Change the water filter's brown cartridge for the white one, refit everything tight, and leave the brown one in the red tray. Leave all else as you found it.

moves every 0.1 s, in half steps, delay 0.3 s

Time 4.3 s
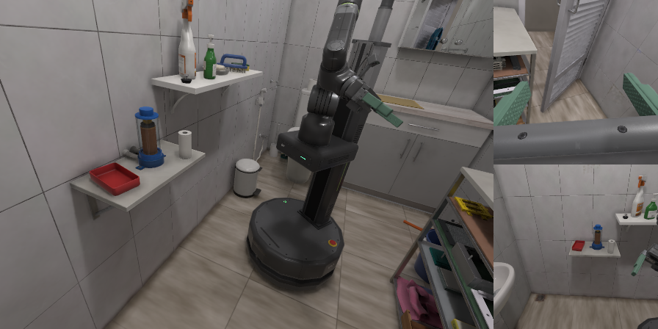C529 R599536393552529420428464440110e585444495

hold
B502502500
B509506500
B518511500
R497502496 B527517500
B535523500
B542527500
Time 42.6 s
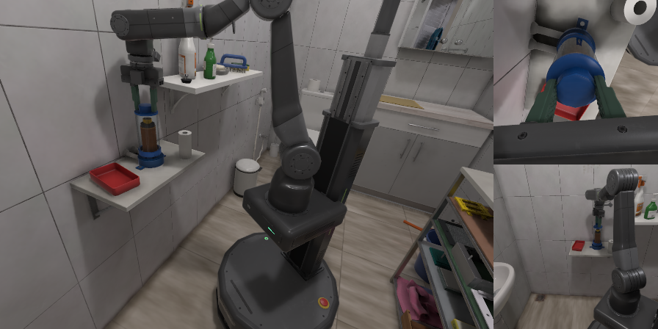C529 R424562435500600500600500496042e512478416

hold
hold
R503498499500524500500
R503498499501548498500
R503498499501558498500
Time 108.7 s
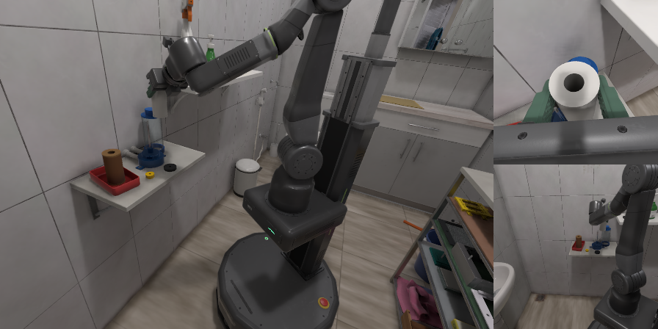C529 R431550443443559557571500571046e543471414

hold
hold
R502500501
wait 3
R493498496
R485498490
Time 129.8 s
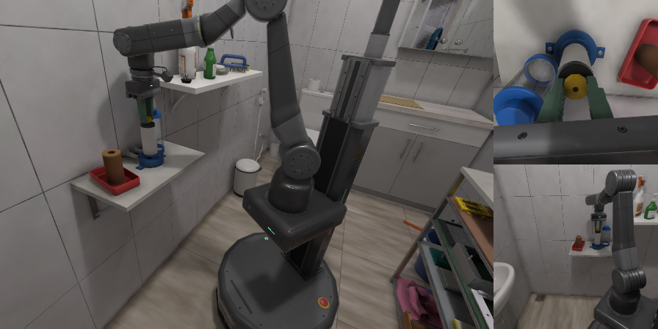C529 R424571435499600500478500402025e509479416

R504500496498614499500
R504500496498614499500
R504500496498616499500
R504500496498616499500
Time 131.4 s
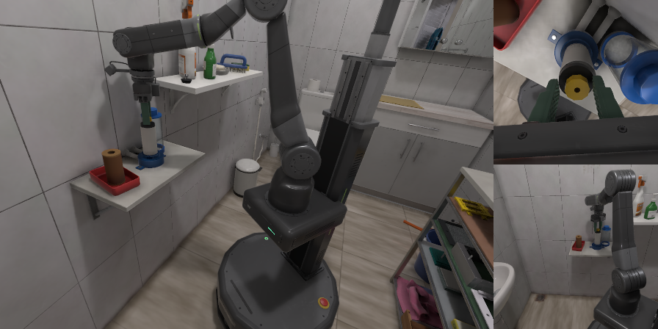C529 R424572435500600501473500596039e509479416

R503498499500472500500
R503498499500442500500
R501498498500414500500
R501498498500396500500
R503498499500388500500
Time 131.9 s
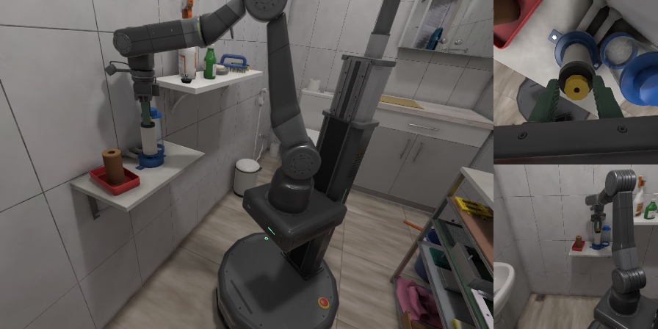C529 R424572435500600500466500594039e509479416

R503500499499388502500
R503500499499388502500
R502498501500386500500
R502498501500386500500
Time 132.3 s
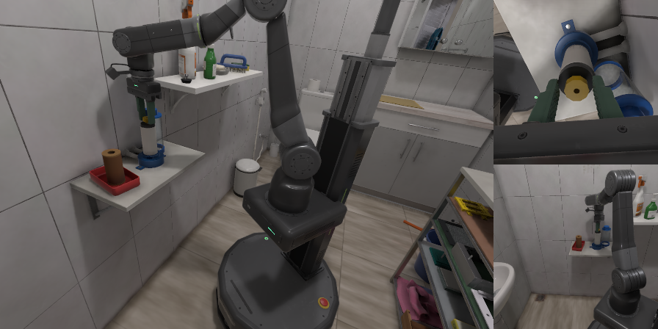C529 R424572435500600500418500558039e509479416

R503498499500386500500
R503498499500386500500
R503498499500386500500
R503500499500388500500
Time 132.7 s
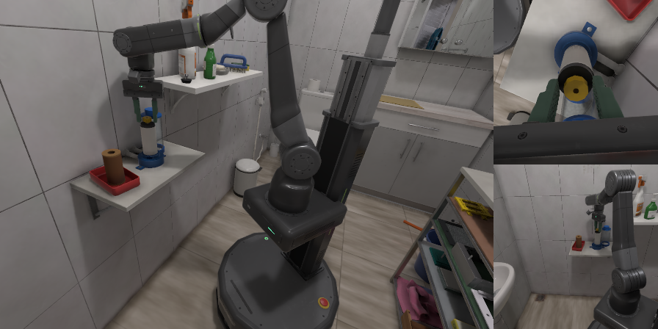C529 R424572435500600500405500468039e509479416

R503498499500388500500
R501498498500386500500
R501498498499386502500
R503500499499386502500
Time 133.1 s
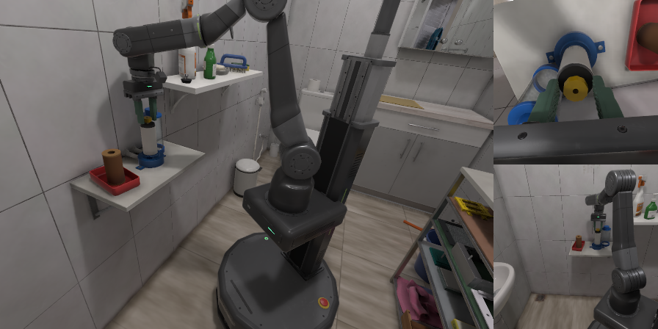C529 R424572435500600500460500408039e509479416

R504498502500386500500
R502498501502386501500
R501498498502388501500
R504498497500388500500
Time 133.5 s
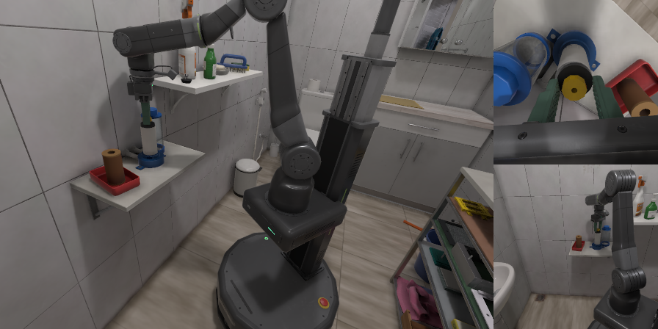C529 R424572435500600500542500409039e509479416

R503498499500386500500
R502500501499386502500
R503500499499390502500
R503498499500404500500
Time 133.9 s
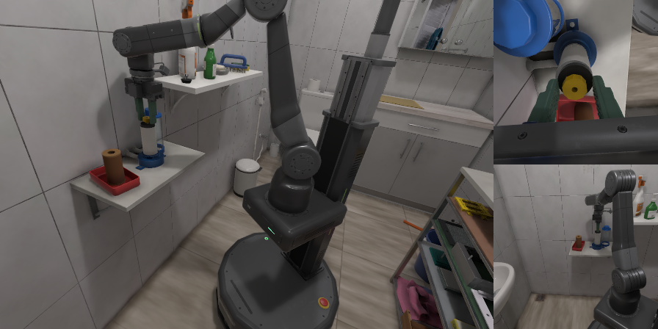C529 R424572435500600500595500470039e509479416

R501498498500426500500
R501498498500458500500
hold
hold
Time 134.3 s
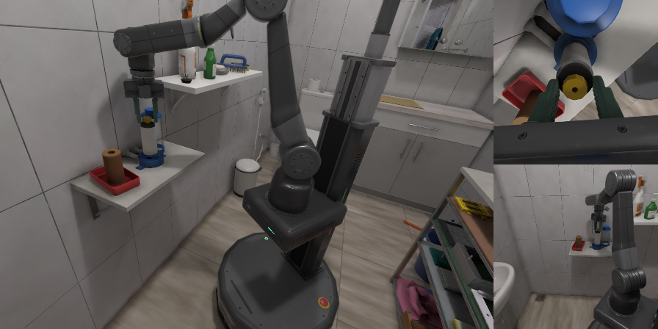C529 R424572435500600500589500546039e509479416

R502498501500500500476
hold
hold
hold
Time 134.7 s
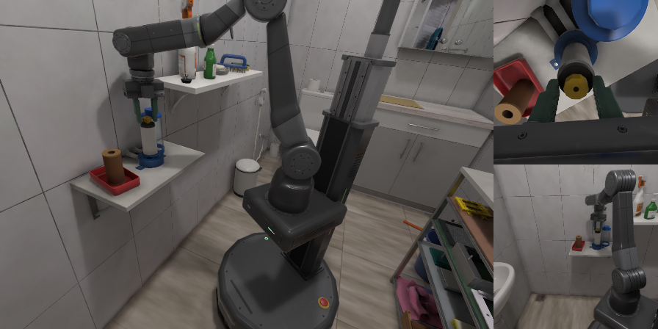C529 R424572435500600500578500562039e508479416

hold
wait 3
R503500499500528500500
R503500499500560500500
R503500499500586500500
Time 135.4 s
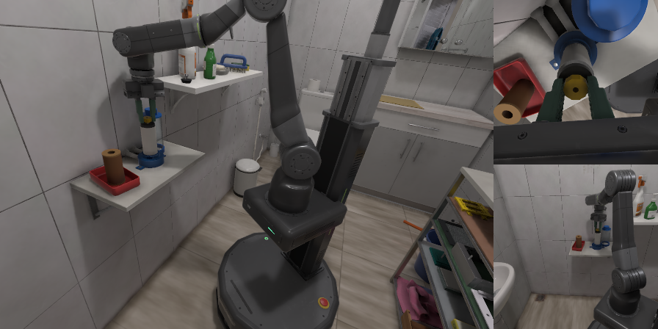C529 R424572435500600500578500562026e508479416

R503500499500604500500
R503500499500612500500
R503500499500614500500
R503500499501614498500
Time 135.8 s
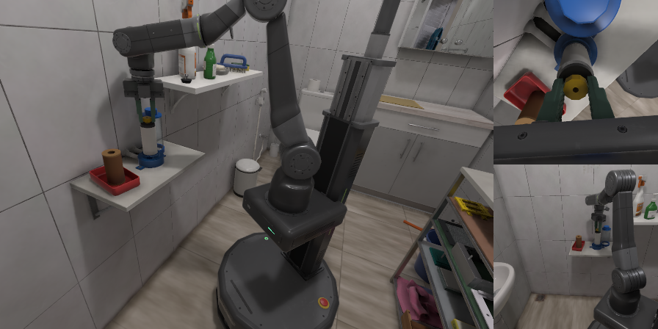C529 R424572435500600500596500529026e508479416

R504500497501614498500
R504500497500614500500
R505500498500612500500
R505500498501612498500
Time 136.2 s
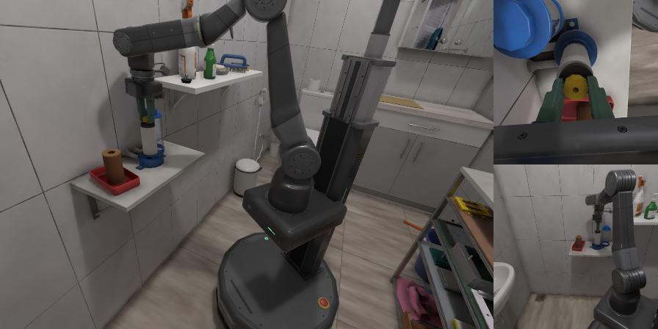C529 R424572435500600500586500448026e508479416

R505500498501614498500
R505500498498614499500
R505500498498614499500
R504500497499614497500
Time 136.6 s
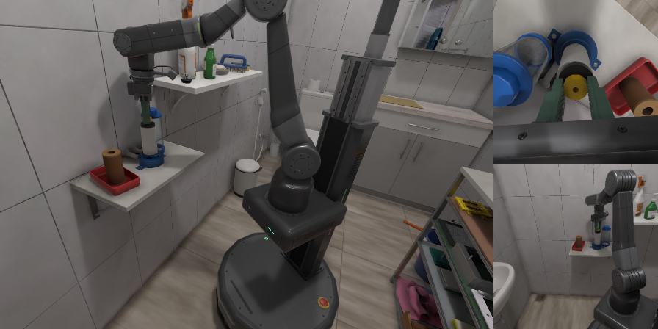C529 R424572435499600500519500402026e509479416

R504500497498614499500
R504500497498614499500
R504500496498614499500
R504500496498612499500
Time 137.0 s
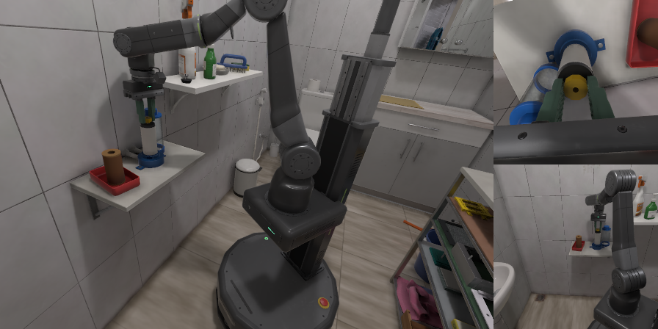C529 R424572435500600500440500420026e509479416

R504500496498612499500
R504500497498614499500
R504500497498614499500
R504500497498614499500
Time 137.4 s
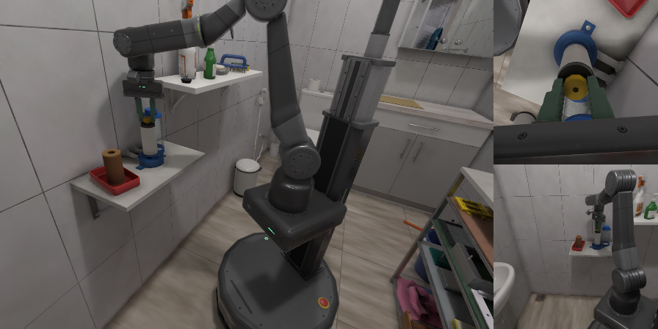C529 R424572435500600501400500491026e509479416

R502500496498610499500
R502500496500596500500
R502500496499574502513
R502500496499542502500
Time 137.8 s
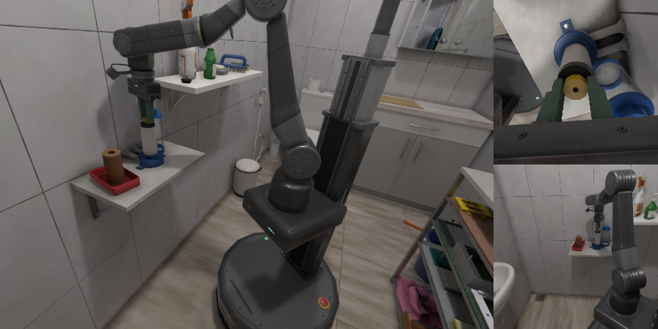C529 R424572435500600501427500568026e509479416

hold
hold
R501498498500500500500
R503498499
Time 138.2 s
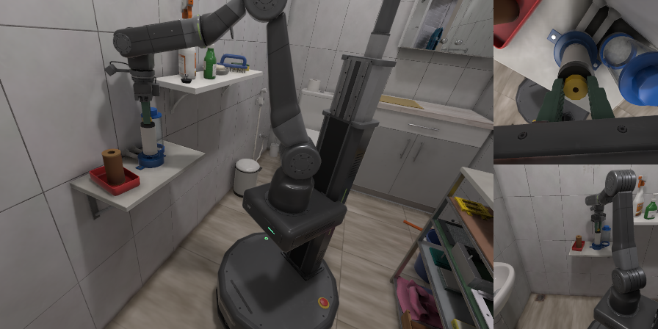C529 R424572435500600501473499596026e509479416

hold
hold
hold
R502498501499472502500
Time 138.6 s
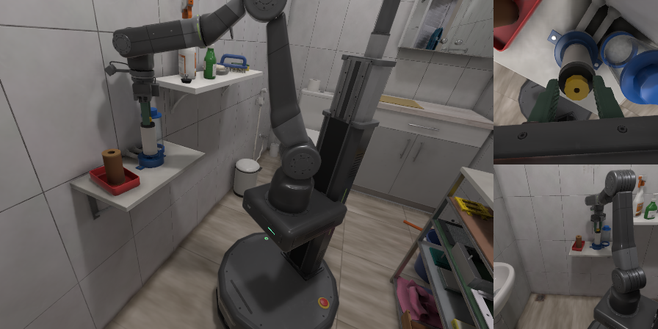C529 R424572435500600500474500597039e508479416

R502498501499440502500
R503498499500414500500
R501498498500396500500
R501498498500388500500
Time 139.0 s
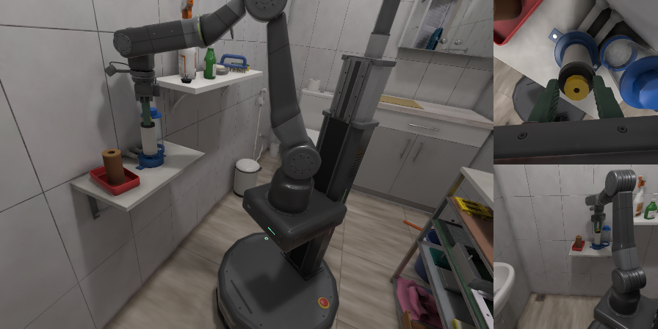C529 R424572435500600500461500592039e509479416

R502498501500386500500
R503498499500386500500
R503498499500388500500
R503498499500388500500
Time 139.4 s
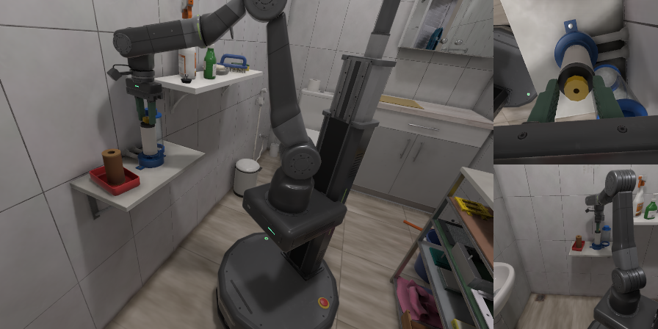C529 R424572435500600500408500540039e509479416

R503498499500386500500
R503500499500386500500
R503500499499386502500
R502498501499386502500
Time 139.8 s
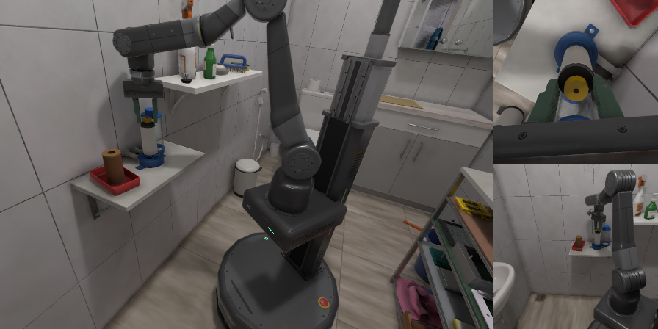C529 R424572435500600500409500459039e508479416

R502498501500386500500
R501498498500388500500
R501498498500388500500
R503498499502386501500
